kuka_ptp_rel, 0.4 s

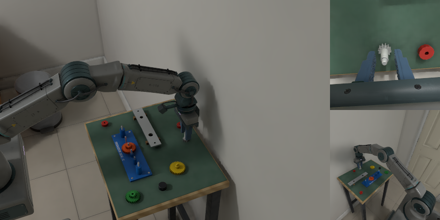R joints 6 59 4 53 -4 67 -3, 744 -54 37, 1 0 -100, 0 100 0, 31. Torso joints 499. Base. Camera 333 -948 1014, 26 70 -66, 93 -37 -2

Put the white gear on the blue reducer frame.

PTP_REL {A1 -0.02, A2 0.12, A3 -0.01, A4 -0.18, A5 -0.01, A6 0.10, A7 0.00}
GRIP(0.0)
